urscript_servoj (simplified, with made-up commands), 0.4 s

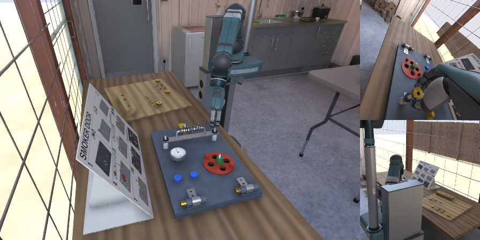R joints 37 48 71 25 0, 646 -418 111, 0 0 -100, 80 -60 0, 23, tips 15 28 124, 24 65 125, 6 66 125. Torso joints 631. Base. Camera 1289 -803 581, -80 29 -53, 33 94 1
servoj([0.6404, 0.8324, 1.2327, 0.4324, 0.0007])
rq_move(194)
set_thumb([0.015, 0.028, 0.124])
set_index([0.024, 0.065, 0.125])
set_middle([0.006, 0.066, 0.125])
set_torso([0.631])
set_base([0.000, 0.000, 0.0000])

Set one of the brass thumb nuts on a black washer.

servoj([0.6377, 0.8383, 1.2394, 0.4172, 0.0049])
rq_move(233)
set_thumb([0.016, 0.039, 0.121])
set_index([0.023, 0.059, 0.124])
set_middle([0.006, 0.060, 0.123])
set_base([0.000, 0.000, -0.0002])
